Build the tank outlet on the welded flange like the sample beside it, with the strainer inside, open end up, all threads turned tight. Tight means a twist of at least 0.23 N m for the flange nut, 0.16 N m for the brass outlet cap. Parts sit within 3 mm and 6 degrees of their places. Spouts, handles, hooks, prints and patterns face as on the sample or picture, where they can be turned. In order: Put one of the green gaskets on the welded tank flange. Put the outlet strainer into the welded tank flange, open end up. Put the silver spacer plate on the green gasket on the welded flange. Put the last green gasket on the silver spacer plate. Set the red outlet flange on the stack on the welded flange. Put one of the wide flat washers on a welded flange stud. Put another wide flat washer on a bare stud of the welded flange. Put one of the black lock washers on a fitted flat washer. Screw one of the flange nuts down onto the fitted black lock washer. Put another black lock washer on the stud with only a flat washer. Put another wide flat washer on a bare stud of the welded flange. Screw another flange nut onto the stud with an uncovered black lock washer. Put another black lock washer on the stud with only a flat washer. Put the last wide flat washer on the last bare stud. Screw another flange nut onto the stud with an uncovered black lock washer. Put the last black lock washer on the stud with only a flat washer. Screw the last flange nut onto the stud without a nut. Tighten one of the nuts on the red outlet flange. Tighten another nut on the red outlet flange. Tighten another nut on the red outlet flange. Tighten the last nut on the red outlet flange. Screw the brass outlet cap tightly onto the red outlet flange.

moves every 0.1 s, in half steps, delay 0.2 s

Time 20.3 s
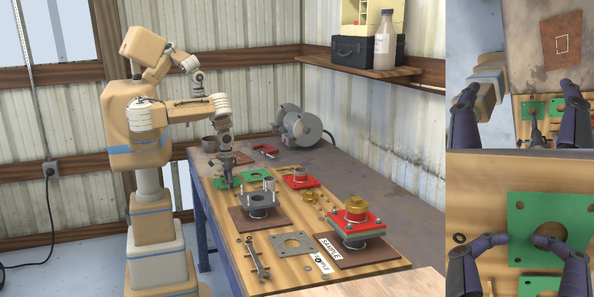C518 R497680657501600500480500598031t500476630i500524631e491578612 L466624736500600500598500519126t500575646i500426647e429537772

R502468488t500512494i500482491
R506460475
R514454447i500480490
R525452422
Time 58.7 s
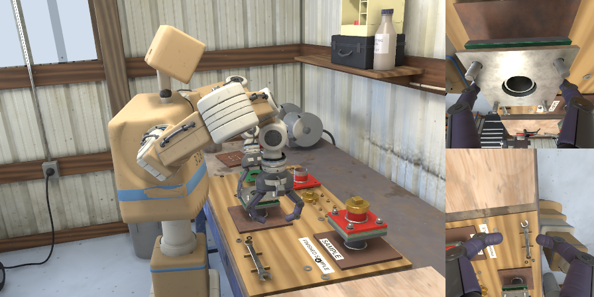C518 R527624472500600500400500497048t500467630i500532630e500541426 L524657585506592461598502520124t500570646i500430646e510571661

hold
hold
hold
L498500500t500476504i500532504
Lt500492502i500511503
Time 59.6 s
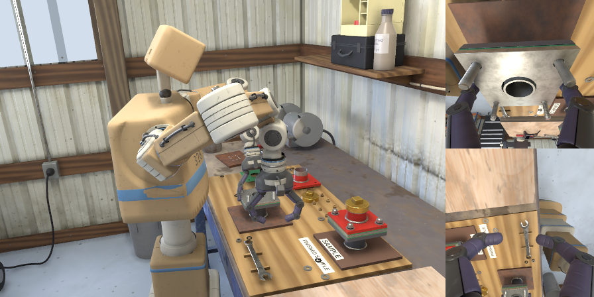C518 R527624472500600500400500497048t500467630i500532630e500541426 L524659585506592462598502520126t500572646i500427646e511572661

Li500496498
Lt500503498i500498498
hold
hold
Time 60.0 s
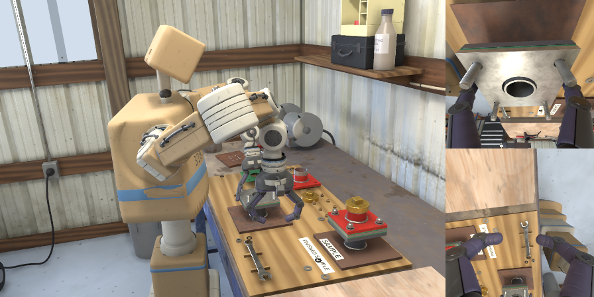C518 R527624472500600500400500497048t500467630i500532630e500541426 L524659585506592462598502520126t500579644i500422644e511572661

L498496500
L498484500
L498472500
L498464500
L498460500
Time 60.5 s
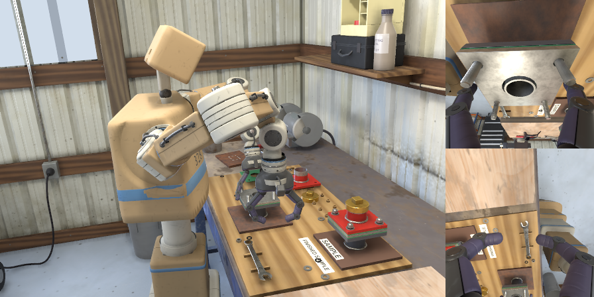C518 R527624472500600500400500497048t500467630i500532630e500541426 L524657585506592462598502520126t500579644i500422644e510570661

L498468500e496474501
L498478500
L498488500
L498494500
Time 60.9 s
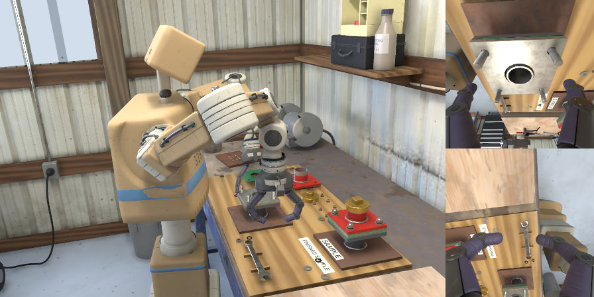C518 R527624472500600500400500497048t500467630i500532630e500541426 L524650585506592462598502520126t500579644i500422644e509565661

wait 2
Lt500499500i500500501
Lt500498501i500501501
Lt500497502i500503502
Lt500497502i500504502
hold
Lt500498501
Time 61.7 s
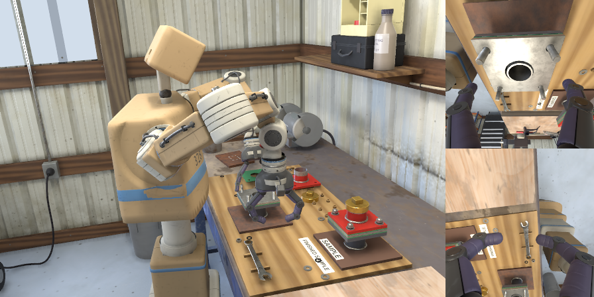C518 R527624472500600500400500497048t500467630i500532630e500541426 L524649585506592462598502520126t500577645i500423645e509565661

hold
hold
hold
L498490514t500488500i500513501
L496480531502500500500
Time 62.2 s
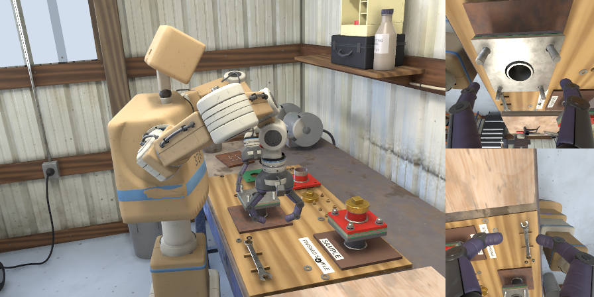C518 R527624472500600500400500497048t500467630i500532630e500541426 L524649585506592462598502520126t500574646i500426646e509565661

L493470550506500501500t500490499i500512500
L493464566508500501500t500493499i500510499
L494464580510500501500t500494500i500510500
L493468590512500502500t500494500i500511500
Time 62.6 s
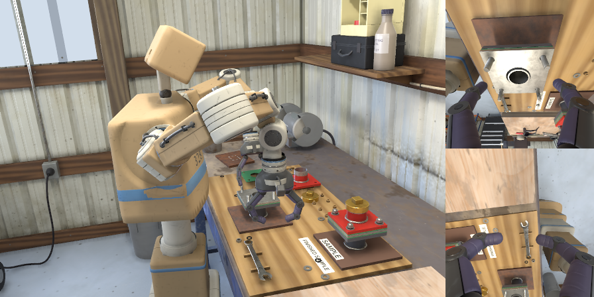C518 R527624472500600501400500497048t500467630i500532630e500541426 L523644595506593465598501520104t500561646i500440647e502562668

L492484594512500502500t500494500i500512500e445494536
L492500596512500502500t500493500i500511497e448502532
L492518594512500502500t500493500i500511492
L493530590512500502500t500492500i500512486
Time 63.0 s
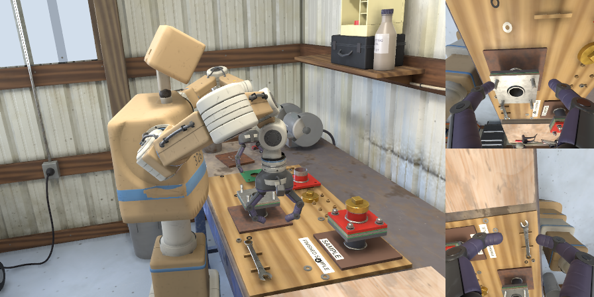C518 R527624472500600501400500497048t500467630i500532630e500541426 L522641615505596473598501520083t500553646i500454646e488561677

L493536590512500502500t500492498i500510486
L493536588512500502500t500492495i500504493
L493536590514500502500t500492492i500502496
L493536588514500500500t500491489
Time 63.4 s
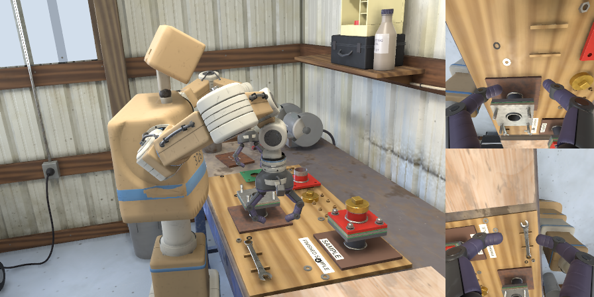C518 R527624472500600501400500497048t500467630i500532630e500541426 L521648635503598480598501520059t500543644i500467632e480567682

L493538588512500500500t500496494
L493538588512500502500t500497495
L493538590512500502500t500498496
L493536588512500500500t500497496e486506502
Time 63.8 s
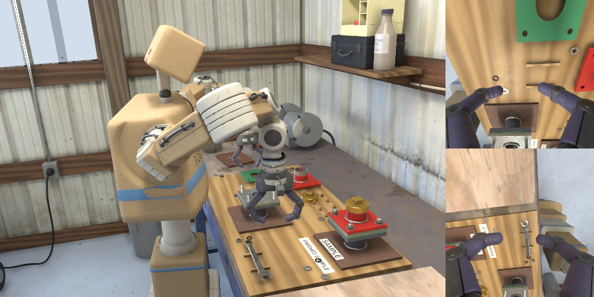C518 R527624472500600500400500497048t500467630i500532630e500541426 L520657654501599488598501520051t500536635i500468631e474571685

L494532582512500500500t500499502i500504499
L495530574512500500500t500501502i500499500
L494528557510500501500t500499500i500501500
L496526543508500499500t500499497i500498500
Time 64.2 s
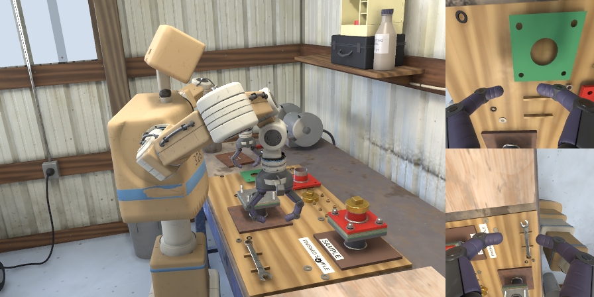C518 R527624472500600500400500497048t500467630i500532630e500541426 L518665673500600496598501520048t500534634i500470630e471573686

L498522525506500499500i500499500e506512499
L497518508t500499497e508512499
L498510500
Lt500500499
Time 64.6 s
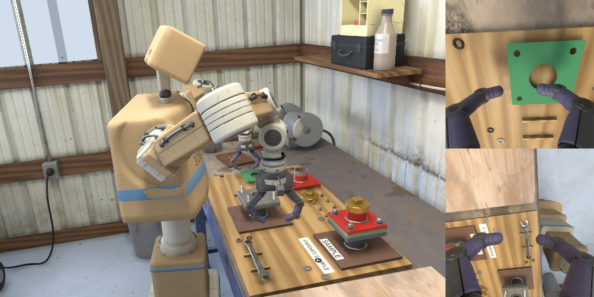C518 R527624472500600500400500497048t500467630i500532630e500541426 L518671679500600499598500520048t500533631i500468630e471576686

hold
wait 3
L499494496
hold
hold
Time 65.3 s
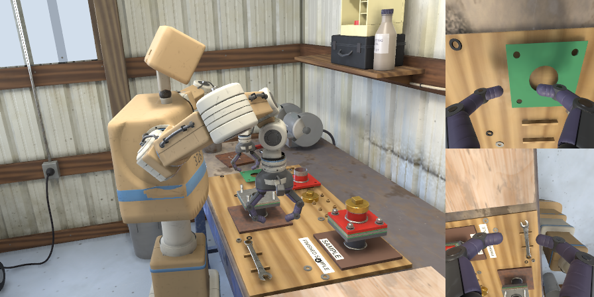C518 R527624472500600500400500497048t500467630i500532630e500541426 L518671679500600500598500520048t500533630i500468630e471576686

hold
L497508496
L495520497
L495526497
L495528497500498498500
